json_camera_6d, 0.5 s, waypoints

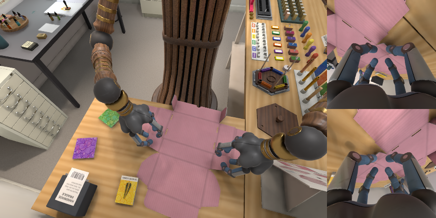R -50 109 714, 45 59 67, 85 -6 -52, 41, tips 0 -32 179, 30 0 179, 0 29 179, -29 0 179. L 244 188 647, -35 37 86, 85 52 12, 41, tips 0 32 180, 30 0 179, 0 -29 179, -29 0 179. Base. Camera 728, -5 -53 -85
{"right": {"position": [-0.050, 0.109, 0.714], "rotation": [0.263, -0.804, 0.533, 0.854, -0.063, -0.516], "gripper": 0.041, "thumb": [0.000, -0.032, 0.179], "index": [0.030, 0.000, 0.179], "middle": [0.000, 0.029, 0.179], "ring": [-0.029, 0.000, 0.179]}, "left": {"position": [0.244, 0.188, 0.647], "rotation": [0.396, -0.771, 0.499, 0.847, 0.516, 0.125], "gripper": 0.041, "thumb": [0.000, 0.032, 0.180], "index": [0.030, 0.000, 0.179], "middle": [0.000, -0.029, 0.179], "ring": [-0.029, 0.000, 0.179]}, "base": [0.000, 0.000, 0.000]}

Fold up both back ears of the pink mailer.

{"right": {"position": [-0.044, 0.110, 0.713], "rotation": [0.237, -0.803, 0.546, 0.849, -0.102, -0.518], "gripper": 0.024, "thumb": [0.000, -0.023, 0.176], "index": [0.030, 0.000, 0.178], "middle": [0.000, 0.029, 0.179], "ring": [-0.029, 0.000, 0.179]}, "left": {"position": [0.237, 0.184, 0.649], "rotation": [0.418, -0.760, 0.498, 0.826, 0.546, 0.139], "gripper": 0.024, "thumb": [0.000, 0.023, 0.176], "index": [0.032, -0.001, 0.179], "middle": [0.000, -0.029, 0.179], "ring": [-0.029, 0.000, 0.179]}, "base": [0.000, -0.001, 0.000]}
